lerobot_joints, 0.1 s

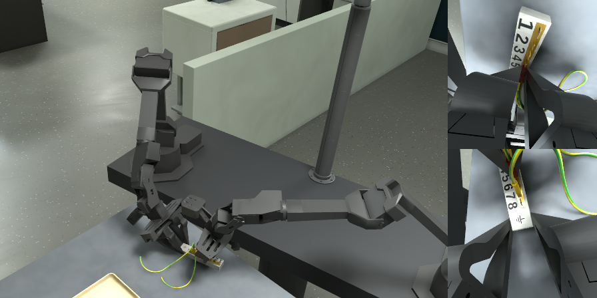R joints 31 14 120 52 42 79, 344 -173 862, -6 58 -81, 100 7 -3, 24. L joints 60 51 47 13 60 -28, 344 -111 880, 2 -43 -90, 99 10 -3, 4. Camera 1026 316 1746, -72 -41 -56, -53 85 6
{"right_j1.pos": 31.2, "right_j2.pos": 14.1, "right_j3.pos": 119.9, "right_j4.pos": 51.7, "right_j5.pos": 42.1, "right_j6.pos": 79.2, "right_grip.pos": 37, "left_j1.pos": 60.4, "left_j2.pos": 50.9, "left_j3.pos": 46.7, "left_j4.pos": 13.2, "left_j5.pos": 60.0, "left_j6.pos": -28.1, "left_grip.pos": 6}

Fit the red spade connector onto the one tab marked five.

{"right_j1.pos": 31.2, "right_j2.pos": 14.1, "right_j3.pos": 119.9, "right_j4.pos": 51.7, "right_j5.pos": 42.1, "right_j6.pos": 79.2, "right_grip.pos": 59, "left_j1.pos": 60.4, "left_j2.pos": 50.9, "left_j3.pos": 46.7, "left_j4.pos": 13.2, "left_j5.pos": 60.0, "left_j6.pos": -28.1, "left_grip.pos": 0}
